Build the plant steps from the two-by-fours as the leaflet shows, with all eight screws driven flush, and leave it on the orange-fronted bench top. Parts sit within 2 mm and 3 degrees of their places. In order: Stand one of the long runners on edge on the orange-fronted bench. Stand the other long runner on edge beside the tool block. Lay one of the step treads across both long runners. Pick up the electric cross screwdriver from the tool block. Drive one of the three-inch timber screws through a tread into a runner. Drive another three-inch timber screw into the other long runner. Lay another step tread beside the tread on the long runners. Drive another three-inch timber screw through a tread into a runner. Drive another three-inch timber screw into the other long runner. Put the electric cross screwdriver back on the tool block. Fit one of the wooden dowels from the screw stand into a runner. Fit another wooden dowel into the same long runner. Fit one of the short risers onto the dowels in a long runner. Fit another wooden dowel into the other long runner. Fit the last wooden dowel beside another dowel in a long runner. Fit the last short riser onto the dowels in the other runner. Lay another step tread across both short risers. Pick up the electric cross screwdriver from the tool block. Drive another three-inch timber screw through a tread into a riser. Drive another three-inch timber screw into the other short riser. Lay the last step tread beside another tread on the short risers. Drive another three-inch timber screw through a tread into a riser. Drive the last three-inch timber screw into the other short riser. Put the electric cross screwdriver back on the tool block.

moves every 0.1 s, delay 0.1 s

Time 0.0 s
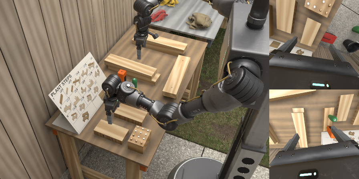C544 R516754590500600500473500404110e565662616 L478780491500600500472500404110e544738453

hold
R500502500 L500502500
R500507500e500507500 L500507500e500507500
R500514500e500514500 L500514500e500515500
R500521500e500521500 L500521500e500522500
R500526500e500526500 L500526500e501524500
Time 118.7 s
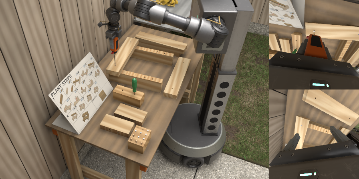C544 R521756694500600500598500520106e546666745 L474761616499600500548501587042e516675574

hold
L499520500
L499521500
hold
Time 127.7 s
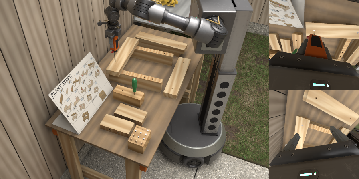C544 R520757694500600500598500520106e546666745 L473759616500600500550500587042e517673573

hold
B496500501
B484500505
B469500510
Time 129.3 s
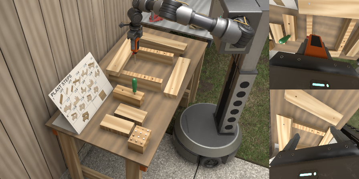C544 R552757693501600500598499521106e578666744 L506760614501600500549500587042e550674573

hold
hold
hold
hold
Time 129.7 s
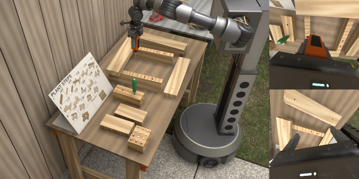C544 R553757694500600500598500520106e579666745 L507759616500600500550500586042e550673574

hold
hold
hold
hold
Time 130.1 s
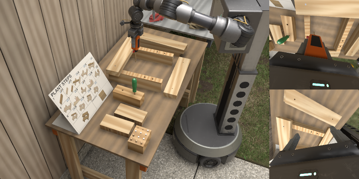C544 R554757695500600500598500520106e579666745 L507759616500600500550500586042e550673574

R501514503500494500504
R503529508500488500500
R504543513500480500500
R503548514500474500500
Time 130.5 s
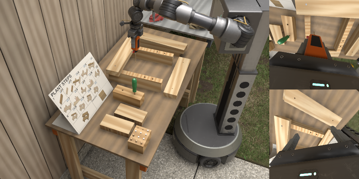C544 R554762695500600500596499527110e578670746 L507759616500600500550500586042e550674573

R503550513500470500500e495532506
R504549513500468500500e497530506
R503547512500468501500e500535509
R504546512500469501500e502540510
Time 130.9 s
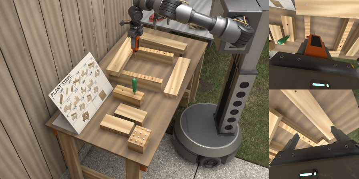C544 R555781701501600500580499560110e576682749 L507759616500600500550500586042e550674574

R503543512500474501500
R503539511500479500500
R502532509500484500500
R502526507500489500500
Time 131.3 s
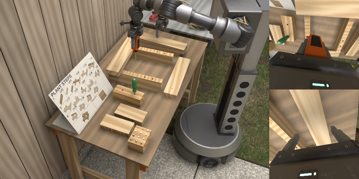C544 R556798705501600500554499584110e577696752 L507759616500600500550500586042e550674574

R502515504500494501500
hold
hold
R500499500500500500500
